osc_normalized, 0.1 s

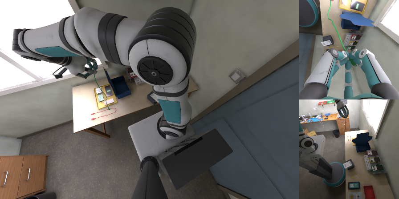R 499 273 1412, 35 -36 -86, 61 -61 50, 16, tips 0 -14 145, 11 -4 143, 13 12 145, -12 12 145, -12 -4 143. Base. Camera -1 171 1823, 42 -21 -88, -44 -90 1

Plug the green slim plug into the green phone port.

[0.001, -0.015, 0.003, 0.005, 0.001, 0.000, 0.99, 0.000, 0.000, 0.000, 0.000, 0.000, 0.000, 0.000, 0.000, 0.000, 0.000, 0.000, 0.000, 0.000, 0.000, 0.000, -0.010, -0.146, 0.000]
